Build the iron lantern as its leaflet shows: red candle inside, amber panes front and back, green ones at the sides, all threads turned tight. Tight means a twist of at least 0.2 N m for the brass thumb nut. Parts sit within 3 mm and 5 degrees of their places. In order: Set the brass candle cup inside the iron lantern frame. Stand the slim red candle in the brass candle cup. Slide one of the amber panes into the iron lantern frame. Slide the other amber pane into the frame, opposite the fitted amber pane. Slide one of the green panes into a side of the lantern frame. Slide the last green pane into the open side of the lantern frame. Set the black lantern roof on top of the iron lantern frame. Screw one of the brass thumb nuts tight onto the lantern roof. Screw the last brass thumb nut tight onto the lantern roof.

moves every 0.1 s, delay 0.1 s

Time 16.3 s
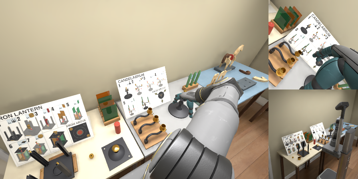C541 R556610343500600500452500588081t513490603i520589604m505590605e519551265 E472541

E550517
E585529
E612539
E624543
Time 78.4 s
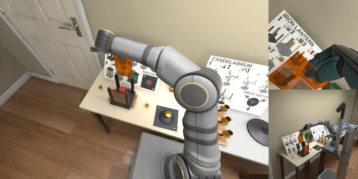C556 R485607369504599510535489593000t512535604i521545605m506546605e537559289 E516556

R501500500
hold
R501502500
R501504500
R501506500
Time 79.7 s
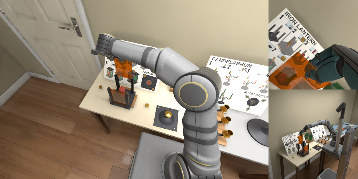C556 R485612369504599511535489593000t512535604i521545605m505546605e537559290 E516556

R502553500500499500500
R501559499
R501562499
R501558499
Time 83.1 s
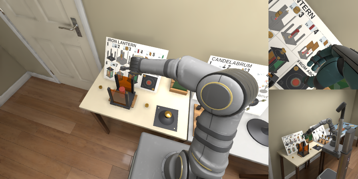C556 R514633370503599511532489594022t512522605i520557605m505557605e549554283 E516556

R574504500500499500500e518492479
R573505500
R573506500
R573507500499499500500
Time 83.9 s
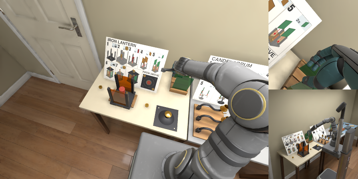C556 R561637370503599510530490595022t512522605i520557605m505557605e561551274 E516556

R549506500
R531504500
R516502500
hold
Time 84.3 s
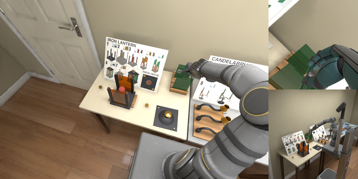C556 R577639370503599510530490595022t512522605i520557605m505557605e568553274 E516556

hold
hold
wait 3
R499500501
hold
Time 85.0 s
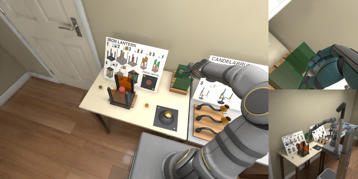C556 R580639370503599510530490595022t512522605i520557605m505557605e568553274 E516556

hold
R500500500
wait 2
R500507500
R501513500e500503507
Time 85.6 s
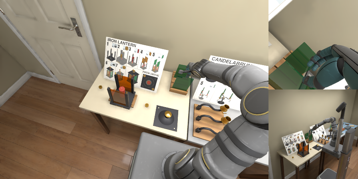C556 R579639370503599510530490595022t512522605i520557605m505557605e568553274 E516556

R500521499e499505511
R501524499e497505513
R501523499
R500519500
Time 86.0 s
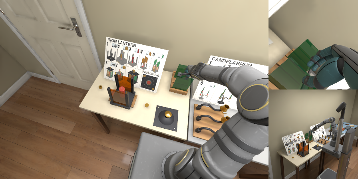C556 R579644370503599510530490595022t512522605i520557605m505557605e568554277 E516556

R500512500
hold
hold
R501500500t501504500i500497500m500497500
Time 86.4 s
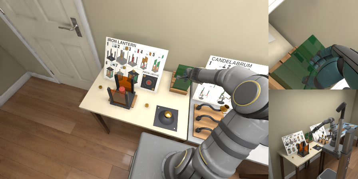C556 R579650370503599510530490595022t512522605i520557605m505557605e567556280 E516556

Rt501507500i500495500m500495500
Ri500495500m500495500
Rt500506500i500494500m500494500
Rt500505500i500494500m500494500
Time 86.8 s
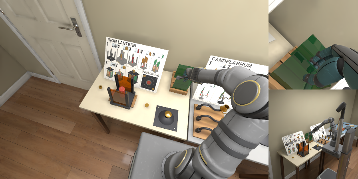C556 R579650370503599510530490595013t513528605i520553605m505553606e567556280 E516556

Rt500505500i499494500m500494500
Rt500506500i499494500m500494500
Rt500504500i500494500m500494500
Rt501513494i499494497m500494496
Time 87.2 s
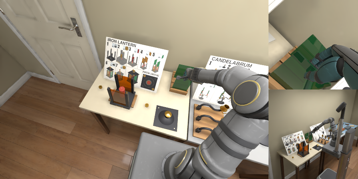C556 R579650370503599510530490595002t513532605i520547606m505547606e567556280 E516556

Rt503526487i497489494m499490493
Rt505534479i496485492m498486490
Rt505532481i496485492
Ri497482491m498484490
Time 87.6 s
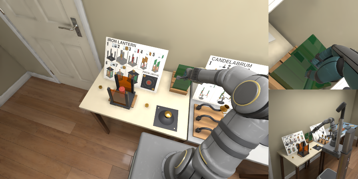C556 R579650370503599510530490595000t513535604i519546605m506546605e567556280 E516556

hold
Rt505531482
hold
hold
R500493500
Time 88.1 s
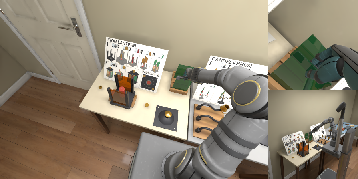C556 R579650370503599510530490595000t513535604i520545605m505546605e567556280 E516556

R500485500500499500500
R501471500500497500500
R500461500500494500500
R498452499500488500500
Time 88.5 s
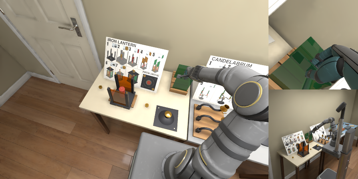C556 R579646370503599510529490595000t513535604i520545605m505545605e567555278 E516556

R492448498500481500500
R481449495500476500500
R470453493500474500500
R460460491500474500500
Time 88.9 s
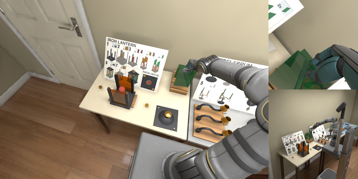C556 R577631370501599510513490599000t513535604i520545605m505545605e575554268 E516556

R454467490500474500500e524511484
R450473489500474501500
R448477489500474501500
R447479489500474501500
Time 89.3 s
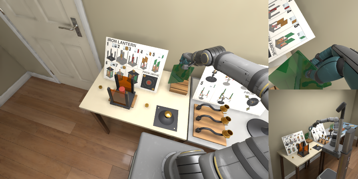C556 R563619367499599510484490598000t513535604i520545605m505545605e583557261 E516556

R447481489500474500500
R446483489500475500500
R446484488500475500500
R446485488500475501500
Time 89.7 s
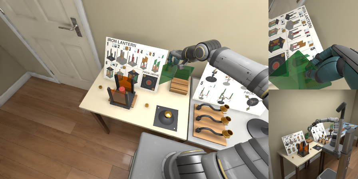C556 R545613363496599510457490589000t513535604i520545605m505546605e587560263 E516556

R446486488500475501500
R445487488500474501500
R445487489500474500500
R445488489500474500500e494513534
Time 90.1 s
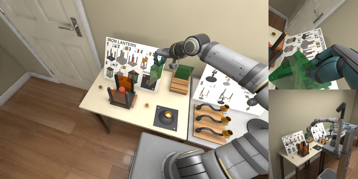C556 R528608359493599508433489574000t513535604i520545605m505545605e589564270 E516556

R445488489500475500500e490513535
R445489488500475501500
R446490488500476501500
R453492490500479501500
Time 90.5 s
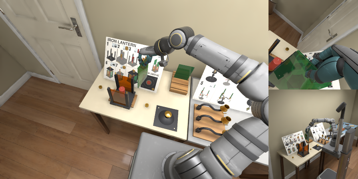C556 R509605355491599506415490551000t513535604i520545605m505545605e586568281 E516556

R463493492500483500500
R477495495
R489497497500495500500
hold
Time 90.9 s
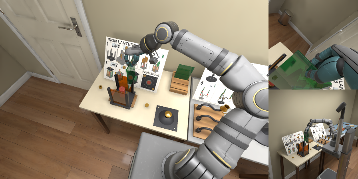C556 R496602352490599504406489533000t513535604i520545605m505546605e580570289 E516556

hold
hold
hold
hold
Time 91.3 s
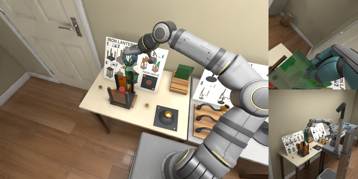C556 R495602352490599504406489531000t513535604i520545605m505545605e580570290 E516556

R502499500
hold
hold
hold
R501502499499499502500
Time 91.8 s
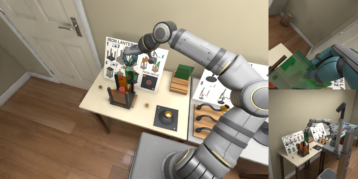C556 R495602352490599504406489531000t513535604i520545605m505545605e580570290 E516556

R501505499499498503500
R501511500
R501514500
R501512500
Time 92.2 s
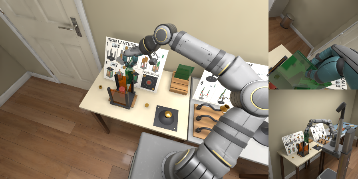C556 R495605352488599503405487530000t513535604i520545605m505545605e581572290 E516556

hold
hold
hold
hold
R500500500
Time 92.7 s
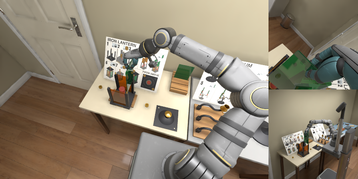C556 R495607352487599503405487530000t513535604i520545605m505545605e582573290 E516556

R500501500
R500503500
R500505500
R501506500
R501506500
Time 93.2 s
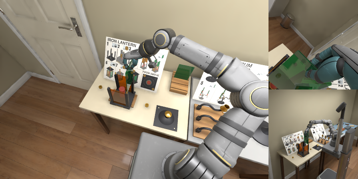C556 R495608352487599503405487530000t513535604i520545605m505545605e582573291 E516556

R501504500
hold
hold
hold
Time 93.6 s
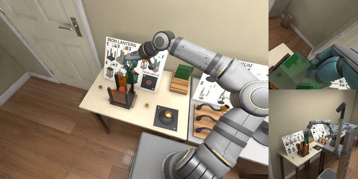C556 R495610352487599503405487530000t513535604i520545605m505545605e582573291 E516556

R501511500
R501525500500499500500
R501542500
R501553500e507517508
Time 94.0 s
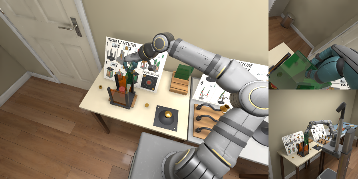C556 R495613352487599503405487530000t513535604i520545605m505545605e582574291 E516556

R501559500e506519510
R501561499e505520510
R500558499e503518510
R501552499e501517510
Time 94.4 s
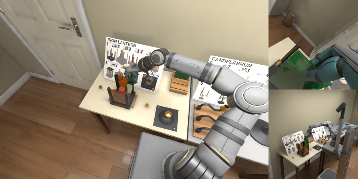C556 R495632352487599502405487529000t513535604i520545605m505545605e584580294 E516556

R501540500e500514508
R501529500e500511506
R500516499
hold
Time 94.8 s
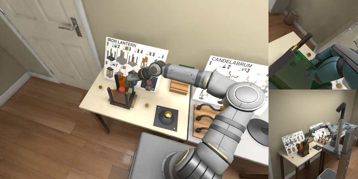C556 R495646352487599502405487529000t513535604i520545605m505545605e585585297 E516556

hold
R501501500
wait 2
Rt502517493i498491496m499491496
Rt499500500i500499500m500499500
Rt500499500i500501500m500501500
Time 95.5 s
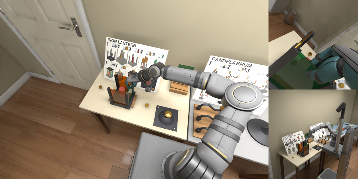C556 R495648352487599503405487529000t512534604i520546605m505546605e584586297 E516556

Rt500499500i500502500m501502500
Rt500499499i500502499m500502499
Rt500498500i500503500m500503500
Rt501493500i500506500m500506500
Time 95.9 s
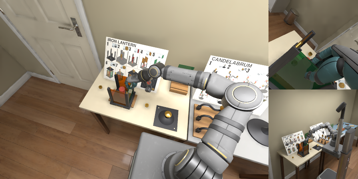C556 R495649352487599502405487529004t512532604i520548605m505548605e585586297 E516556

Ri500505500m500505500
Rt500496500i500502500m500502500
hold
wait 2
R501488500t500496500i500504500m500504500
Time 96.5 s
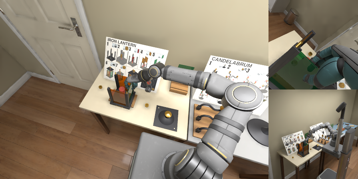C556 R495649352487599502405487529014t512526604i520552605m505552605e585586297 E516556

R502476501500502500500t500497500i500503500m500503500
R506462503500508500500t500496500i500504500m500503500
R513455505500515500500t500498500i500502500
R524456510500520499500m500501500
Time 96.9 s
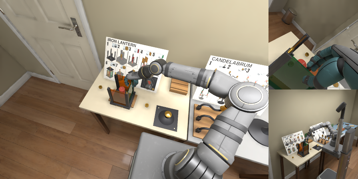C556 R496641353488599503407487533021t512523604i520556605m505556605e585583295 E516556

R534462514500523499500
R543472519500524500500
R549480521500524500500
R552487523500524500500e504484475
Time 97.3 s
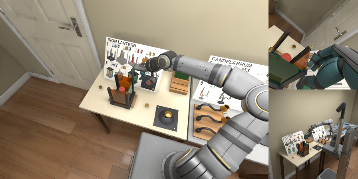C556 R507629358489599506418488556022t512522604i520557605m505556605e585571286 E516556

R553493524500524499500e502486479
R554497524500524499500
R554500524500524499500
R554503524500524499500
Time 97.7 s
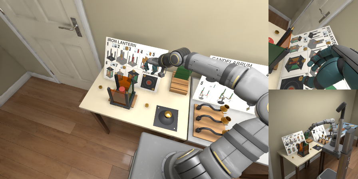C556 R524627366492599508436488576022t512522604i520557605m505556605e586566279 E516556

R554504524500524500500
R554506524500524500500
R554507524500525499500
R553509524500525499500
